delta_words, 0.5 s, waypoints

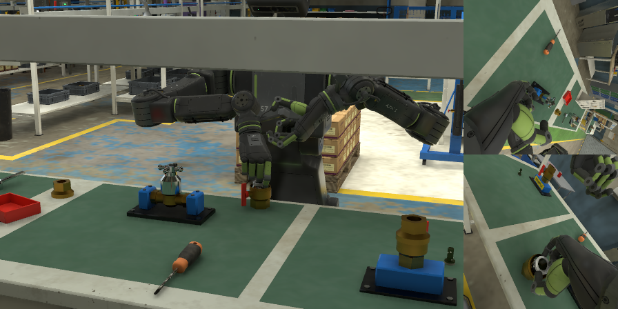R 76 475 1544, 1 100 1, 21 1 -98, 20, tips 17 23 106, 17 70 107, 6 45 65, -10 42 57, -21 41 52. L 83 280 1432, -95 0 31, 16 -86 48, 30, tips 16 -16 107, 16 -78 107, 6 -44 74, -10 -40 65, -21 -39 60. Base. Camera 1410, 0 24 97, 100 0 0

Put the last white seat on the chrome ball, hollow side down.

R right 0 open 10t498492501i499508501m500500502r500499502l501499501 L right 0t499501500i500500500m500500500r500500500l500500500 B500500500
